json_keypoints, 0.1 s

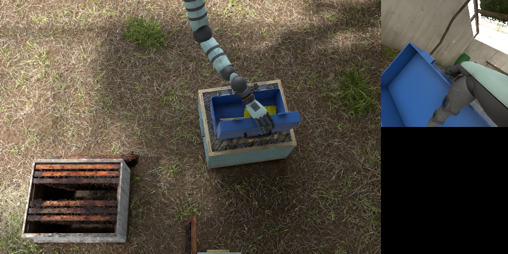R 368 571 564, 22 40 -89, 44 77 46, 96, tips 15 -12 123, 26 108 123, 5 106 125, -16 106 122, -40 102 103. Base. Camera 1126 521 2261, -33 -15 -93, -38 92 -2
{"arm": {"points": [341.1, 522.7, 670.2, 342.6, 525.9, 537.0, 393.5, 615.5, 590.2], "thumb": [14.9, -12.5, 122.8], "index": [26.2, 107.8, 123.3], "middle": [5.0, 106.0, 125.3], "ring": [-16.1, 106.0, 121.5], "little": [-39.7, 101.8, 103.3]}, "base": [0.0, 0.0, 0.000]}

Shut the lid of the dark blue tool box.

{"arm": {"points": [306.7, 501.5, 676.4, 309.2, 506.3, 543.3, 359.6, 595.3, 597.9], "thumb": [14.6, -12.6, 123.0], "index": [25.5, 105.3, 124.2], "middle": [5.0, 105.3, 125.3], "ring": [-16.6, 106.1, 121.5], "little": [-39.4, 101.9, 103.3]}}
